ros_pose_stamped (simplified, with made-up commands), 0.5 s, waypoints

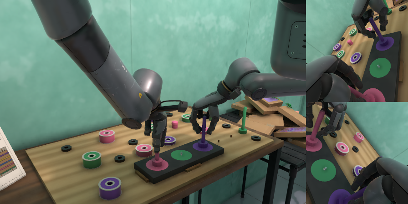R 415 -89 97, 0 -2 -100, 93 38 0, 17, tips 17 30 123, 25 64 124, 6 63 124, -13 40 66. L 430 98 99, 0 0 -100, -64 77 0, 17, tips 17 -30 124, 25 -64 125, 6 -63 125, -13 -40 66. Camera -78 562 447, 72 -63 -31, -66 -75 0
right_pose: {position: {x: 0.4145, y: -0.0891, z: 0.0970}, orientation: {x: 0.557, y: 0.830, z: -0.008, w: 0.007}}
right_gripper: {position: 0.0174}
right_thumb: {thumb_x: 0.0170, thumb_y: 0.0297, thumb_z: 0.1231}
right_index: {index_x: 0.0250, index_y: 0.0639, index_z: 0.1244}
right_middle: {middle_x: 0.0056, middle_y: 0.0633, middle_z: 0.1243}
right_ring: {ring_x: -0.0131, ring_y: 0.0400, ring_z: 0.0663}
left_pose: {position: {x: 0.4299, y: 0.0983, z: 0.0989}, orientation: {x: -0.337, y: 0.941, z: -0.001, w: 0.002}}
left_gripper: {position: 0.0171}
left_thumb: {thumb_x: 0.0167, thumb_y: -0.0299, thumb_z: 0.1241}
left_index: {index_x: 0.0250, index_y: -0.0637, index_z: 0.1249}
left_middle: {middle_x: 0.0056, middle_y: -0.0633, middle_z: 0.1246}
left_ring: {ring_x: -0.0131, ring_y: -0.0399, ring_z: 0.0663}

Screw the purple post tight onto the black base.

right_pose: {position: {x: 0.4135, y: -0.0912, z: 0.0981}, orientation: {x: 0.070, y: 0.998, z: -0.002, w: 0.004}}
right_gripper: {position: 0.0160}
right_thumb: {thumb_x: 0.0170, thumb_y: 0.0313, thumb_z: 0.1231}
right_index: {index_x: 0.0250, index_y: 0.0619, index_z: 0.1244}
right_middle: {middle_x: 0.0056, middle_y: 0.0613, middle_z: 0.1243}
right_ring: {ring_x: -0.0132, ring_y: 0.0399, ring_z: 0.0660}
left_pose: {position: {x: 0.4299, y: 0.0960, z: 0.0990}, orientation: {x: -0.717, y: 0.697, z: 0.002, w: 0.002}}
left_gripper: {position: 0.0038}
left_thumb: {thumb_x: 0.0167, thumb_y: -0.0369, thumb_z: 0.1241}
left_index: {index_x: 0.0239, index_y: -0.0564, index_z: 0.1250}
left_middle: {middle_x: 0.0056, middle_y: -0.0572, middle_z: 0.1246}
left_ring: {ring_x: -0.0132, ring_y: -0.0399, ring_z: 0.0662}
